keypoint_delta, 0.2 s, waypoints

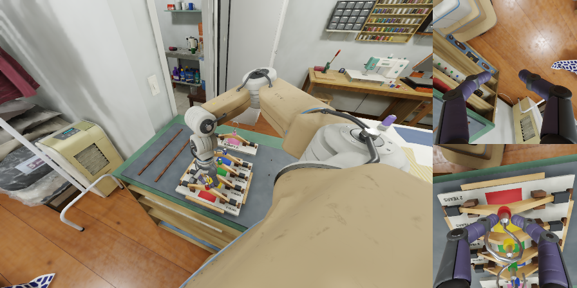R -37 533 328, 1 100 0, -84 0 54, 17, tips 0 -17 145, 0 17 146. L -433 424 -31, 0 100 -1, -91 0 -42, 41, tips 0 29 146, 0 -29 146. Base. Head -48 43. Camera 651, 0 68 73, 100 0 0

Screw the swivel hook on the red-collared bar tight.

R500500500507499503494499497t500499500i500501500 L500500500i500499500 B500500500
